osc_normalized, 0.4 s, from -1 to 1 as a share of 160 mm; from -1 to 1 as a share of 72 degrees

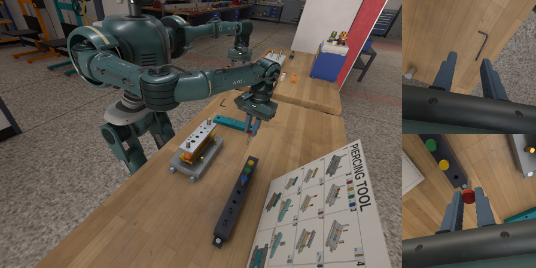R 542 -47 162, 1 -1 -100, -97 25 -1, 18. L 338 347 201, 0 0 -100, -96 -26 0, 35. Base. Camera 626 -613 549, -35 72 -61, 88 47 6

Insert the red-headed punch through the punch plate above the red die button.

[-0.539, 0.010, 0.108, 0.007, 0.003, 0.000, 0.84, 0.000, 0.000, 0.000, 0.000, 0.000, 0.000, 0.36, 0.000, 0.000, 0.000]
